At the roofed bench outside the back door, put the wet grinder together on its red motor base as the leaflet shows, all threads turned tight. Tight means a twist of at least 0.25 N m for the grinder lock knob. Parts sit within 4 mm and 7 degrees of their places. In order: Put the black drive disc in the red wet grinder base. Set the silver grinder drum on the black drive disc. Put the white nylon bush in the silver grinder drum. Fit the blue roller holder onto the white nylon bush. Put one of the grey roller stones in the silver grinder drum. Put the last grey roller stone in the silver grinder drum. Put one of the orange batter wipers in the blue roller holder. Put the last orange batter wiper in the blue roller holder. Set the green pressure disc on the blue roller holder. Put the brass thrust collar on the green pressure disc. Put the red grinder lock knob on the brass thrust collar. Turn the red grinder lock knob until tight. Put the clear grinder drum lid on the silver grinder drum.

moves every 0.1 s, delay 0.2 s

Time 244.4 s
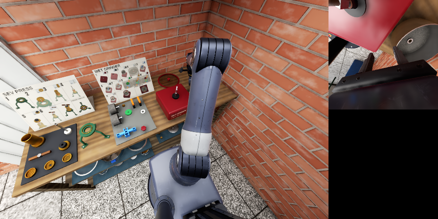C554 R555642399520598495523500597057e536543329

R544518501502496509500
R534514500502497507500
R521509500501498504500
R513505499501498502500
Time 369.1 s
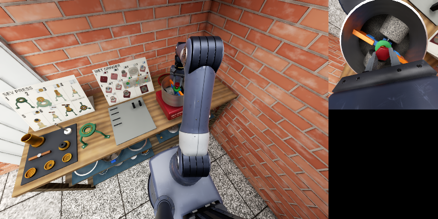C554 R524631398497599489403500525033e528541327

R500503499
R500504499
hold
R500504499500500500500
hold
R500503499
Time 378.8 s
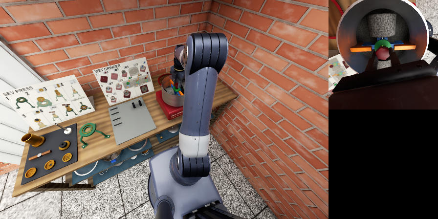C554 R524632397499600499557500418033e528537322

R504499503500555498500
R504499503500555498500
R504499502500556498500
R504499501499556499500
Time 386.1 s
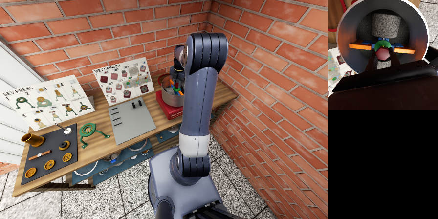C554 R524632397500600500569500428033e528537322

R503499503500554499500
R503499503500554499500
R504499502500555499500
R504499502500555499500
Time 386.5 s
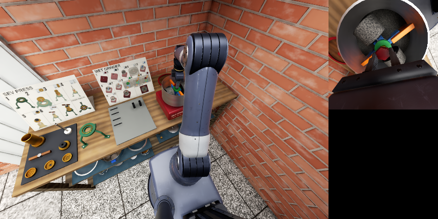C554 R524632398499600500496500400033e528537322

R503499501499555499500
R503499501499555499500
R503499501499550499500
R502499500499532499500
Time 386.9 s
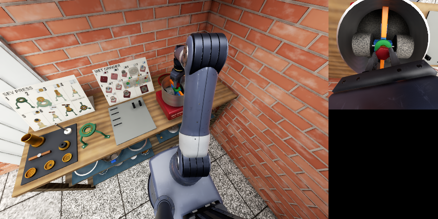C554 R524632398500600501424500434033e528537322

R502499500500513500500
hold
hold
R502499500500500500514
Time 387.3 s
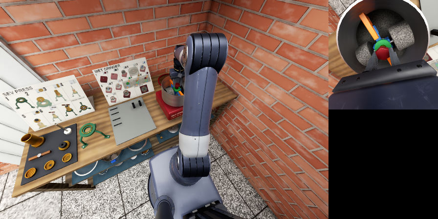C554 R524632398500600501403500476033e528537322

hold
hold
hold
R500499499500497500500
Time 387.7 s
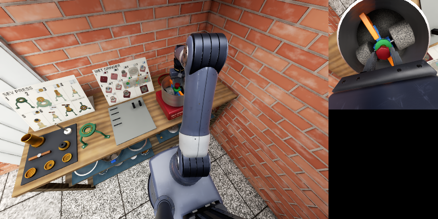C554 R524632398500600501403500477041e528537322

R500499499500478500500
R500499499500458500500
R500500499500448500500
R500500499500446500500
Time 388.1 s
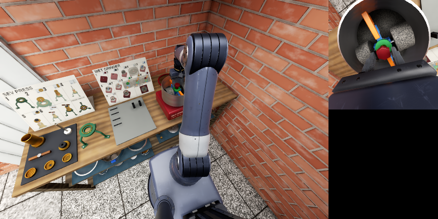C554 R524632398500600500407500464047e528537322

R501500499500446500500
R501499500500447500500
R500499500500447500500
R500499499500446500500
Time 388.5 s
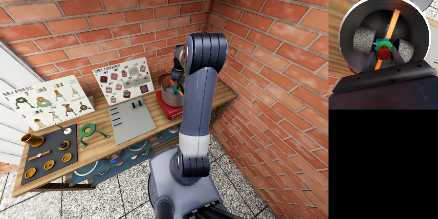C554 R524632398500600500460500408047e528537322

R500500499500446500500
R501499499500446500500
R501499499500446500500
R501499499500447500500
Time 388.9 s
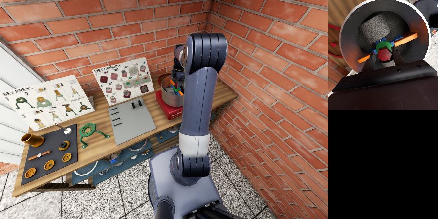C554 R524632398501600500538500408047e528537322

R500500499500446500500
R500500499500447500500
R500499499500447500500
R500499500500446500500
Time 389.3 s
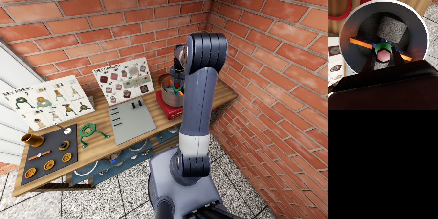C554 R524632398501600500589500455047e528537322

R501499500500446500500
R501500499500447500500
R500500499500447500500
R500499499500447500500
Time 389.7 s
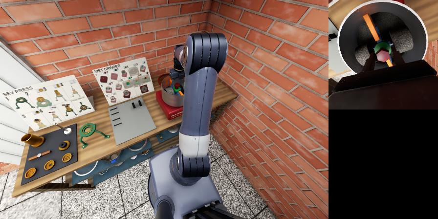C554 R524632398501600500590499543047e528537322

R500499499500447500500
R501499499500447500500
R501500499500447500500
R500500500500446500500
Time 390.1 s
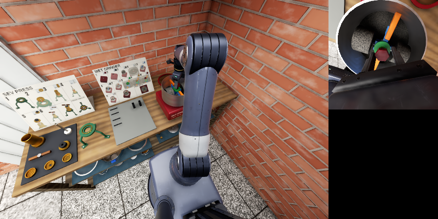C554 R524632398500600500541500591047e528537322

R500499500500447500500
R500499499500451500500
R501499499500468500500
hold
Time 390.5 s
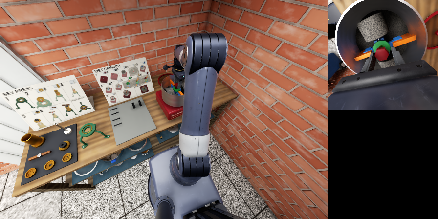C554 R524632398500600500455500589047e528537322

hold
R500500499500500500460
R500500499500500500460
R500500499500500500460
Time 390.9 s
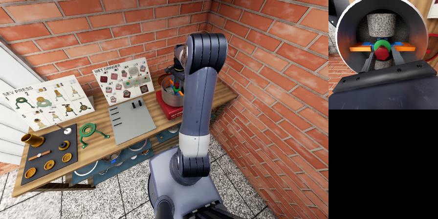C554 R524632398500600500432500573047e528537322

R500499499500500500461
hold
hold
hold
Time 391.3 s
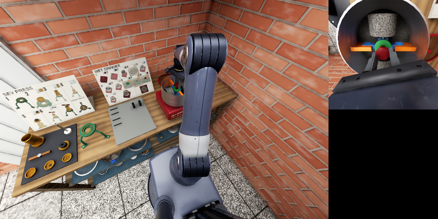C554 R525632398501600500431501573033e527537322

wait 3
R499499501501523500500
R499499501501545500500
R499499501501553500500
R499499501501554500500
R498499502501555500500
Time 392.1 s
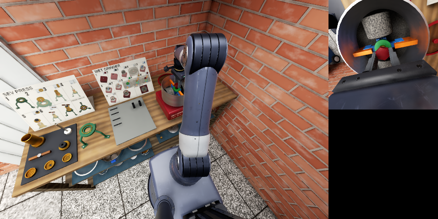C554 R525632398501600499458501591033e527537322

R498499502501554500500
R498499503501555500500
R498499503501554499500
R499499504501555499500
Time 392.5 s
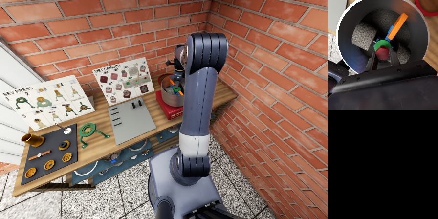C554 R525632397500600499526501596033e528537322

R499499504501555499500
R499499505501554499500
R500499505501554499500
R500499505501554499500
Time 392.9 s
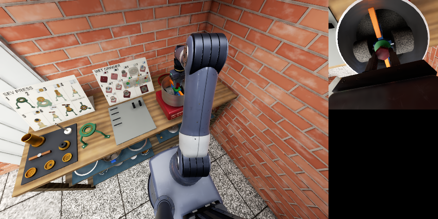C554 R524632397500600499588500547033e528537322

R501499505501554499500
R501499505501555499500
R502499505501555499500
R502499505500555498500
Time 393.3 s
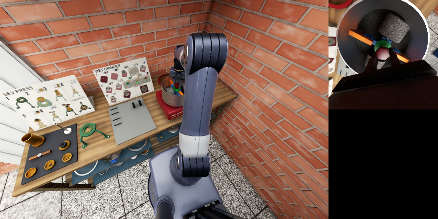C554 R524632397499600499595500470033e528537322

R503499504500555498500
R503499504500555499500
R503499503500554499500
R503499503500554499500
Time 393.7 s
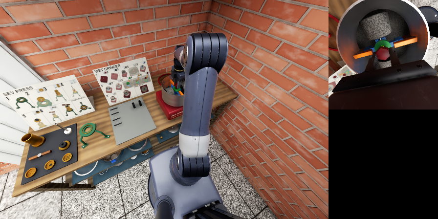C554 R524632397499600500535500406033e528537322

R503499502499554499500
R503499502499554499500
R503499501499555499500
R503499501499555499500
